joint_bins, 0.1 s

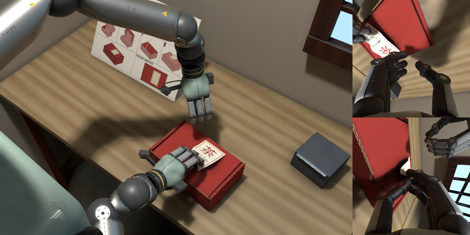R joints -7 2 -54 114 65 -30 -20, 503 -29 133, 91 -4 -42, 42 -2 91, 0, tips 0 -8 144, 23 -1 145, 0 6 146, -23 -1 145. L joints 102 10 -128 69 -48 33 30, 623 49 153, -7 -22 -97, 60 77 -22, 16, tips 0 18 145, 23 -16 147, 0 -16 146, -23 -16 147. Torso joints 821. Base. Camera 66 -349 990, 47 41 -78, 65 -76 -1

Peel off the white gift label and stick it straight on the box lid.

128 126 129 127 129 126 126 0 128 128 128 128 128 128 128 128 128 128 128 128 128 120 128 131 124 116 101 33 128 128 128 128 128 128 128 128 128 128 128 128 129 128 128 128
